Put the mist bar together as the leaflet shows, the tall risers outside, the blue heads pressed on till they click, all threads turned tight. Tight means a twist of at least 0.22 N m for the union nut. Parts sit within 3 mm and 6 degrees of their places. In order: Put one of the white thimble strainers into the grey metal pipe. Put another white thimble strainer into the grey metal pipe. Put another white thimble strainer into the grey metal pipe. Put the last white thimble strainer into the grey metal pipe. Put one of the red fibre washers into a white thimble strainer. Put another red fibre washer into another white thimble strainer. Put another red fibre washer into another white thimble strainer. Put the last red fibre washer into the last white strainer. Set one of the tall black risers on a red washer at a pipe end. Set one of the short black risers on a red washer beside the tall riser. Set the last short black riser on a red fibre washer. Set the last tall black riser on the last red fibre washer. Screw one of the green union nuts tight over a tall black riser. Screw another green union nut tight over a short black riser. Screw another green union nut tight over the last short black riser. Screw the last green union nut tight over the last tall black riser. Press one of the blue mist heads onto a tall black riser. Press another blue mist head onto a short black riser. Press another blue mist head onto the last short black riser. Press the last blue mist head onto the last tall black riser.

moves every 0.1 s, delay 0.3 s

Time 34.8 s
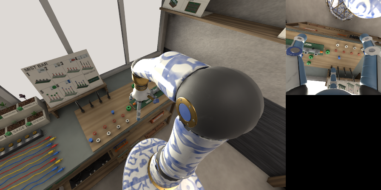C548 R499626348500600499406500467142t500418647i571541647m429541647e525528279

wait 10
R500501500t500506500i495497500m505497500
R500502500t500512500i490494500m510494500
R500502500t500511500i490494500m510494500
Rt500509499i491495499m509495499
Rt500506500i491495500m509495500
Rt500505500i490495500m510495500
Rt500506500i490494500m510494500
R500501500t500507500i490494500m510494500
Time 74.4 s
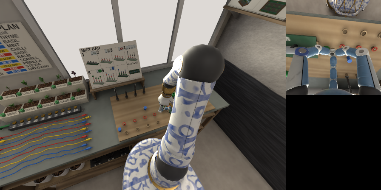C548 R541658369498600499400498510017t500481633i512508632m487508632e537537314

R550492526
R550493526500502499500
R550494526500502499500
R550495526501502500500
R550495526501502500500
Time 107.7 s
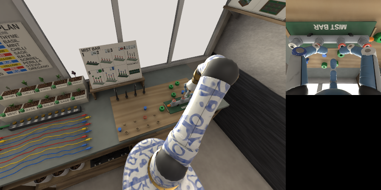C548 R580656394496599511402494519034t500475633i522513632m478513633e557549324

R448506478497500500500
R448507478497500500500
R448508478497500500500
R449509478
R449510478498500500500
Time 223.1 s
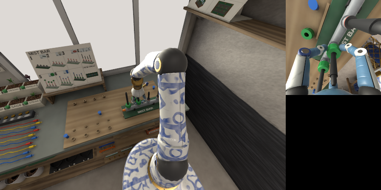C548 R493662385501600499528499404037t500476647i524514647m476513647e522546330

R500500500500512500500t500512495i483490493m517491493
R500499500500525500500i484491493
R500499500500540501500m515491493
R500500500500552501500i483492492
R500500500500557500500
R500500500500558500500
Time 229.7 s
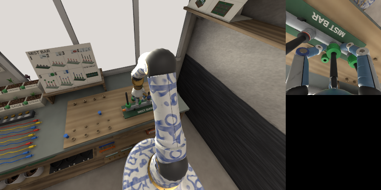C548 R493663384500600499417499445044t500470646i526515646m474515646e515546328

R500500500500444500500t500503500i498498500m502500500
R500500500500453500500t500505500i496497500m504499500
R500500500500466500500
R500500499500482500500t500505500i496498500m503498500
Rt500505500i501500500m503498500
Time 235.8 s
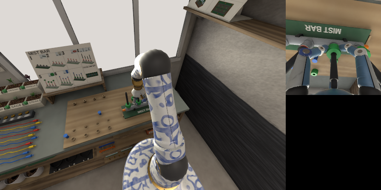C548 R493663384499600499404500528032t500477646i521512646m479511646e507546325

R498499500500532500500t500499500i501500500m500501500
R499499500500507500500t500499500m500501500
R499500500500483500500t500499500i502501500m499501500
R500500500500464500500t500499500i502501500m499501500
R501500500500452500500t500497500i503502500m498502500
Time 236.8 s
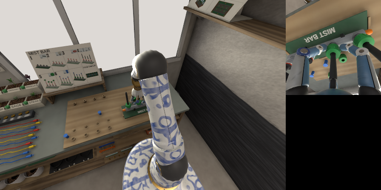C548 R492663384499600500406499533042t500471646i525514646m475514646e509546326

R500500500500446500500
R500500500500447500500t500499500
R500500500500447499500
R500500500500446499500
R499499500500446500500
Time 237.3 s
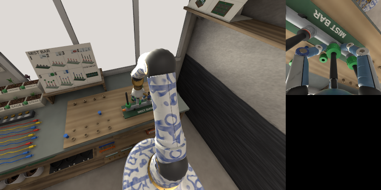C548 R493663384499600499420499440045t500470646i526515647m474515646e516546328

R500499500500446500500
R500500500500448500500t500502500i497498499m502499500
R500501499500458500500t500508500i495497499m504498500
R500500499500469500500t500509500i495497500e516504506
R500500500500483500500t500504500i499499500m504498500
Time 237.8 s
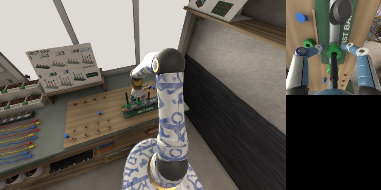C548 R492663385501600499506499400045t500469646i526515647m474515646e523547331

Rt500499500i501500500m504498500
Rt500504498i495497498m504497498
Rt500512496i485491494m513492494
R500499500500502500500
R500498500500509500500t500512495i484491493m515491493e505501501
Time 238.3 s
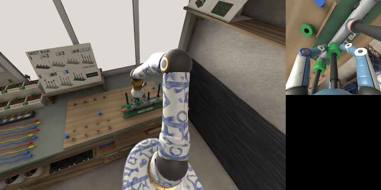C548 R492663384501600500543499410037t500475647i524514647m477513647e527548332

R500498499500519500500t500514494i482490491m517490491
R501498500500530500500t500516493i479488489m519489490
R500498500500538500500t500518492i477487488m522487488
R500497500500537501500t500520490i475486485m524486486
R500497499500532501500t500521490i474485485m525485486
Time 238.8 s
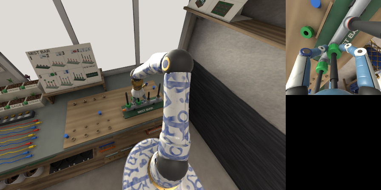C548 R492663384501600499525499403033t500477646i522513646m478512646e527548332

R500498499500529500500
R500498500500529500500
R500497500500529500500
R500497500500529500500
R500498499500528500500
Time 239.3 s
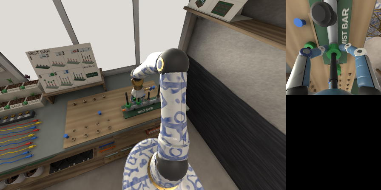C548 R493663384500600499465499406032t500477646i522512646m479512646e523547331

R500498499500528500500
R500498499500528500500
R500497500500529500500
R500497500500529500500
R499498500500529500500i473487485
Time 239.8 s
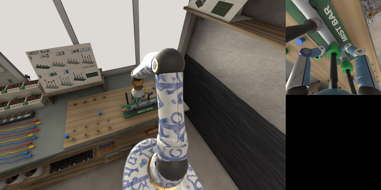C548 R493663384500600499423499437032t500477646i522512646m479512646e519546329

R499497499500528500500
R499497499500528501500
R499497500500529501500
R499497500500529500500
R499497500500528500500
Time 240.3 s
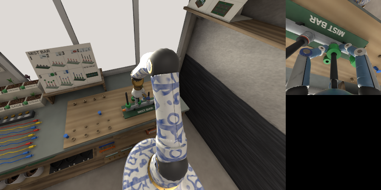C548 R493663384500600499401499484032t500477646i522512646m479512646e516546328

R499497499501527500500
R499497499501521500500
R500499499500500500500t500521489i470490484m522483486
hold
hold
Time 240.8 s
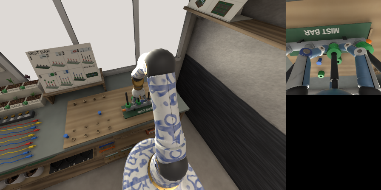C548 R493663384499600500406500533032t500477646i523510646m481514646e512545327

hold
hold
R499499500500501500500
R499497500500507500500
R499496499500512500500
R498496499500515500500
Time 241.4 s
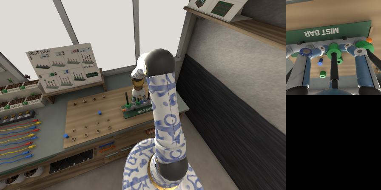C548 R493664384499600499404500529032t500477646i522512646m480513646e513546327

R498496499501515500500i470491484m522483486
R498496499501510501500
Ri469493484m521482486
hold
R498496500500501500500
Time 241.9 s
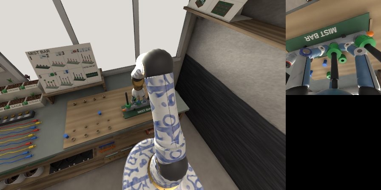C548 R493663384499600500413499549032t500477646i523510646m480514646e511545326

Ri469494484m521481485
R499496500500502500500
R499496500500507500500
R498496500500513500500
R498496501500516500500i469495484m522479484
R499496501501516501500
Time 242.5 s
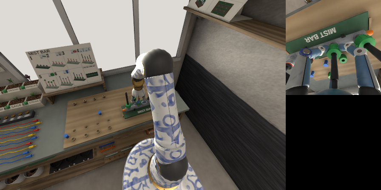C548 R493663384499600499415500552032t500477646i522510646m479514646e511545326

R499497501501511501500t500520490i468498484
Ri468499484m522477483
hold
hold
R500500500500500500500i472494485m521477484
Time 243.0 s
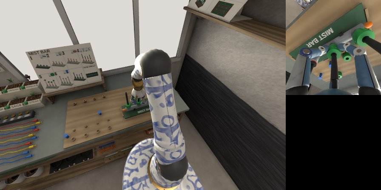C548 R493663384499600500426499568031t500478646i521510646m480514646e510545326

hold
R500499500
hold
Rt500518492i476493488m519480486
Rt500508497i489497496m508491496
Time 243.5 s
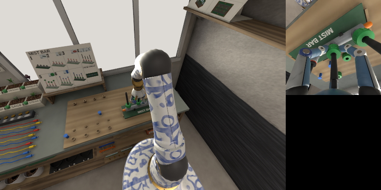C548 R493663384499600500426499567033t500477646i520513646m479514646e510545326

Rt500499500i500500501m500500501
Rt500499500i501501500m499500500
Rt500499500m499500500
Rt500499499i500501499m499500499
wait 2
R500499500t500499500i501501500m498501500
R500491500500501500500t500495501i504502500m496501500
R500481501i505502500
R500467501t500496501m497500500
R500456500t500498500
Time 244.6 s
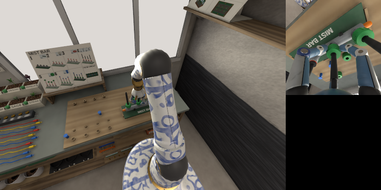C548 R493663384499600500426499568038t500474645i522515646m476516646e510545325

R500451499t500496500i503501500m497501500
R500451500500499500500
R497465508499489500500
R492484518499475500500
R486506528499462499500
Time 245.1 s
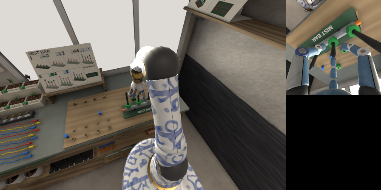C548 R493643384499600500427499568049t500467646i528517646m472516647e514538315

R484520532500453499500
R484533533500452500500
R486543531501456500500
R488550524501465500500
R491551517501475501500
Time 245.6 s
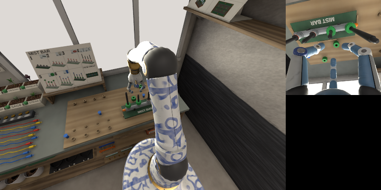C548 R487641396500600499401500515052t500466646i529517646m471517647e512547328

R495544510501485501500
R498534504501493500500
R499520501
hold
hold
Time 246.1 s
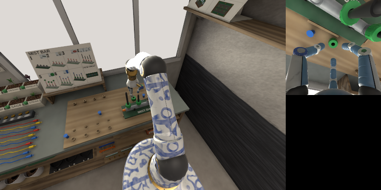C548 R482665405500600498405499467052t500466646i529517646m470517647e510561342

hold
R499506501
R497512502
R497516502
R499517501
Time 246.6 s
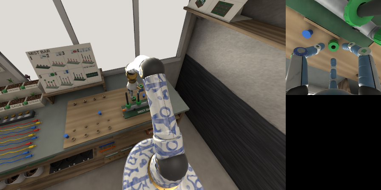C548 R482668406500600499406499467052t500466646i529517646m470517647e510562343

R500516500
R500513500t500502500i498499500m502499500
R500508500t500508500i494496500m507496500
R500505500t500511500i491494500m510494500
Rt500506500i496497500m504497500
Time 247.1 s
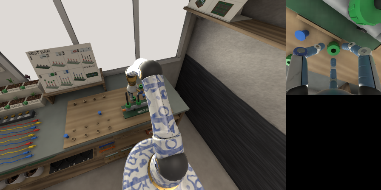C548 R481677406500600499406499467052t500466646i529517646m471517647e509567346

Rt500504499i495497499m506497498
Rt500508497i489494496m511494495
Rt500512495i483491492m516491492
Rm515491493
Ri485492493
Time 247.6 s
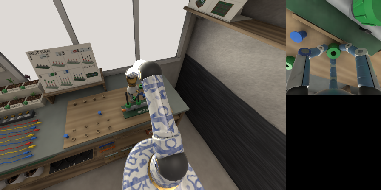C548 R481679406500600499406499467035t500475646i523513646m478513646e508568347

hold
hold
R500494499
R501487499
R501479499
R502473499500499501500
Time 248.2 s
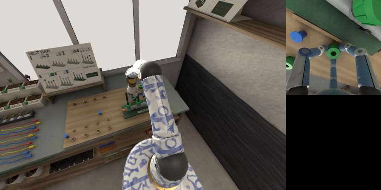C548 R481678406500600499406499467033t500476646i521512646m479512646e509567346

R505464498500497501500
R509456496500496500500
R513453494500494499500
R518454492499492499500
R523456490499490500500
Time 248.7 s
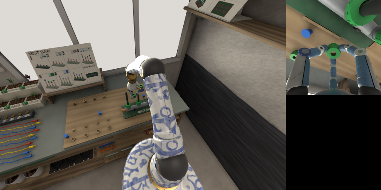C548 R483664405499600500407499465033t500476646i521512646m479512646e512558340

R526458488499488500500
R530461485499486500500
R533465484499485500500
R535469484499485500500
R534474485499485499500
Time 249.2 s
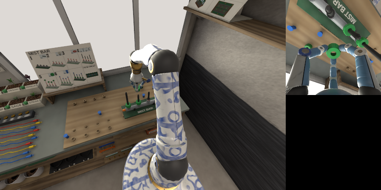C548 R495639400499600500416499446033t500476646i521512646m479512646e521545328

R528481487499487499500
R520488491500491500500
R510494495500495500500
hold
hold
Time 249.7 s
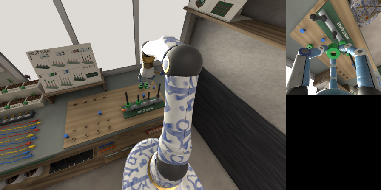C548 R510627393499600499430499429033t500476646i521512646m479512646e528538317

hold
R500506499499500498500
R499514499
R499522499500500498500
R500525499
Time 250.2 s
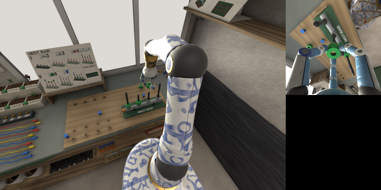C548 R511627392500600499432499427033t500476646i521512646m479512646e528538317

R500526500
R500524500i485491493m513492494
R500520500
R500516500
R500512500
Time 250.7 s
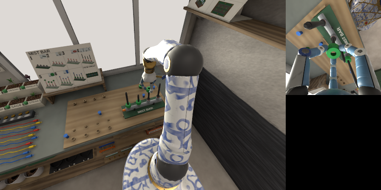C548 R511639392502600499432500427033t500476646i521512646m479512646e528540322

R500509500
R500507500
R500506500
hold
hold
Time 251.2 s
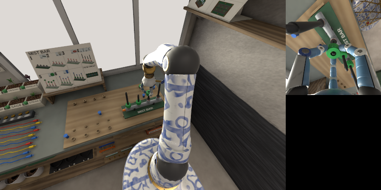C548 R511646392502600499432501427033t500476646i521512646m479512646e527542324

hold
R500506500
R500513500
R500519500
R500521500
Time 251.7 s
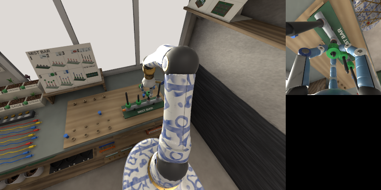C548 R511647392502600499432501427033t500476646i521512646m479512646e527543325

R500521500e496506509
R500518500
R500513500
R500509500
R500506500
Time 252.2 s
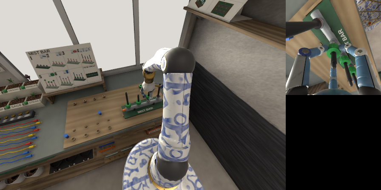C548 R511659392502600499432501427033t500476646i521512646m479512646e526546330

R500505500500501501500
R500503501500510501500
R500501501501521500500m511492496
R500501501500535500500
R500501501500545500500
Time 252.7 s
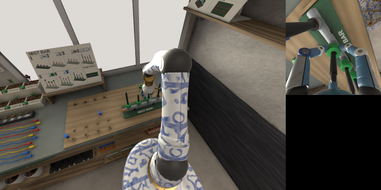C548 R511662392501600499430500428032t500476645i523512646m480512645e526547331

R500501501500550500500i482492492
R500501501500551500500
R500501501500551500500
R500501501500552500500
R500501501500552500500
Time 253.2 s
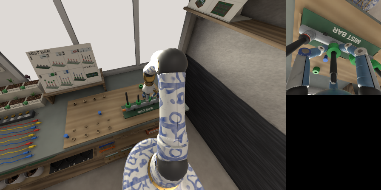C548 R511662392501600498400501491032t500476646i523511646m480512645e521547331

R500501500500551501500
R500501500500551501500
R500501500500551500500
R500501500500552500500
R499501500500551501500e484502498
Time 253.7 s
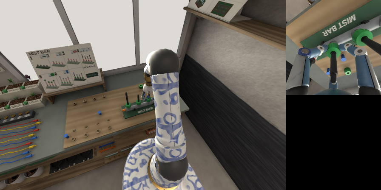C548 R512662392499600498433500574032t500475646i522511646m480511646e515547330

R499501500500551501500
R499501500500551500500
R499501500500552500500
R499501500500551501500
R499501500500551501500
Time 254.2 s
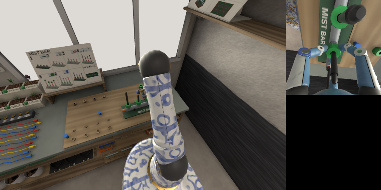C548 R512662391498600499519501598032t500475646i522511646m479511646e508548328

R499501500500551500500
R499501500501552500500
R499501501501552500500
R499501501500551500500
R498501501500551500500
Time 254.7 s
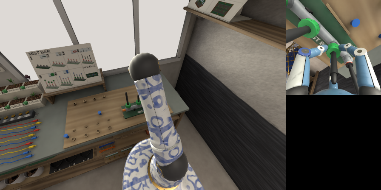C548 R512662391498600501589501545032t500475646i521512646m479511646e500549327

R498501501501551500500
R499501501501551500500
R499501501501552500500
R499501501500550500500t500508497i488493494m510495496e479513499
R499501501500541500500t500503499i496498498m503498499
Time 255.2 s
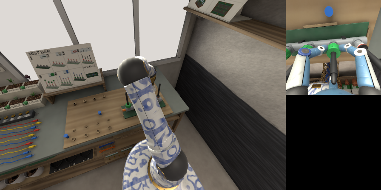C548 R511662391500600502590501456032t500476645i521512646m479511646e491553326

R499501501500530500500t500499500i500501500m499500500
R499501501501516500500t500498500i500501500
Rt500498500i501501500m498500500
R499500500500501500500t500497500i501501500m498500500
Ri502501500m498501500
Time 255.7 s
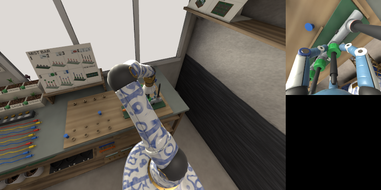C548 R511662392501600501539500408035t500475646i523513646m478513646e484558326

Rm498501500
R500500500500498500500
R501500499499488500500t500499500m498501500
R502499499498476501500t500498501
R502499500499460501500i501501500m499501500
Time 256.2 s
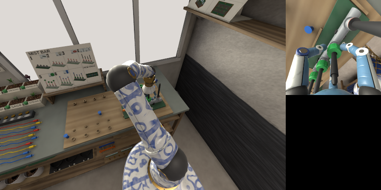C548 R511662392501600501538501408041t500472646i525515646m475514646e484558326

R500499500500448500500t500498501
R500499500500442500500
R500499500500441500500
R501500500500441500500m500501500
R500500500500442500500
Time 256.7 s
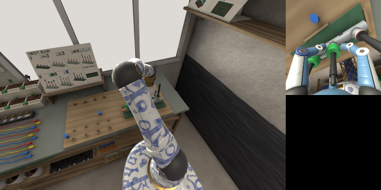C548 R511662391501600500586500449045t500470647i526515647m474515646e492553327

R500500500500442500500
R500499500500441500500
R501500499500441500500e516495501
R501500500500441500500
R500500500500442500500
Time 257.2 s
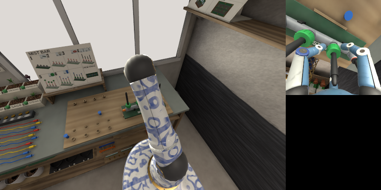C548 R511662391500600501580500560045t500469647i526516647m474516646e502549327

R500499500500442500500
R501499500500441500500
R501500501500441500500
R500500501500442500500
R500500500500442499500
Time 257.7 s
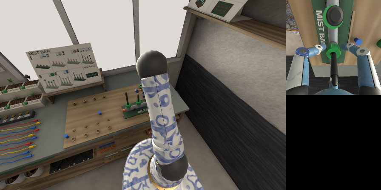C548 R511662391499600501497499600045t500469647i526516647m474516646e511547328

R500500500500441499500
R500500501499441500500
R500500501499442500500
R500500501500441500500
R500500500500441500500
